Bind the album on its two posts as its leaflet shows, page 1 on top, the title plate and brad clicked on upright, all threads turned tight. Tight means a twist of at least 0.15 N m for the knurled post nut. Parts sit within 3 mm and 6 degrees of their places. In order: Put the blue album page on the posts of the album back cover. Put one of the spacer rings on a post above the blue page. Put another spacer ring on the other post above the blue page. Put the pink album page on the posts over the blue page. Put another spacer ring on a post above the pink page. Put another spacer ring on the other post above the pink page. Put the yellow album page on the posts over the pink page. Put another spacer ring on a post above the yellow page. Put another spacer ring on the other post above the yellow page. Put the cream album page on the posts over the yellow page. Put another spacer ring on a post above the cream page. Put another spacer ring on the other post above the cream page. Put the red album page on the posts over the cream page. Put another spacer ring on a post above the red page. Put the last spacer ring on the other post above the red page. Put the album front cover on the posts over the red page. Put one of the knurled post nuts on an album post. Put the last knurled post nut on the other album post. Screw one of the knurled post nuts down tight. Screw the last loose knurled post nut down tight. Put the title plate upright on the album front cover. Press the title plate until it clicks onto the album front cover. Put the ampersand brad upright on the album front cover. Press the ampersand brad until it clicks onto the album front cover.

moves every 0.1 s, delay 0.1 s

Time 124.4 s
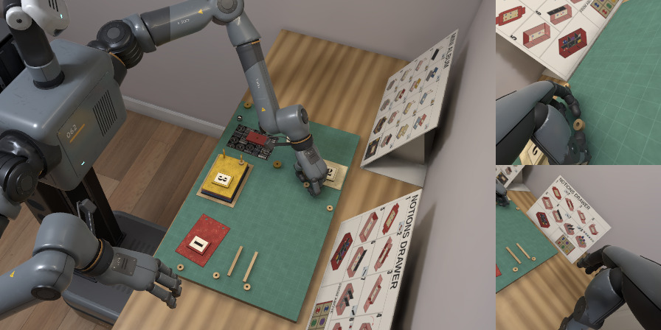C554 R455724345500600500599500489096t517487622i529606623m506607625r482607621e360724327 L547795449500600500437500578012t517473608i526434609m506456575r487460567e487695526

Lt500497500i500503500
Lt500495500i500505500
hold
Li500505500
Li500505500
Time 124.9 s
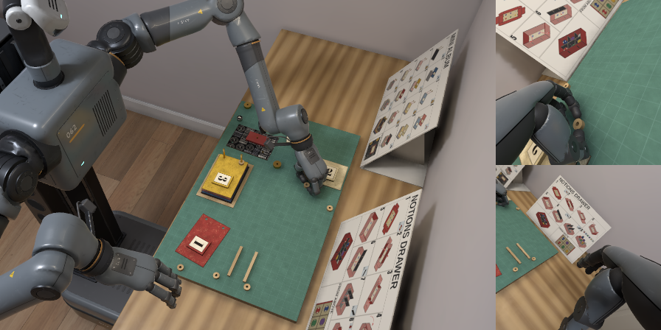C554 R455724345500600500599500489096t517487622i529606623m506607625r482607621e360724327 L546795449500600500437500578006t517469607i525438609m506456575r487460567e487695526

Lt500503500i500501500
Lt500500499i500501499m500500499r500500499
Lt501498498i500502498m500500497r500500497
hold
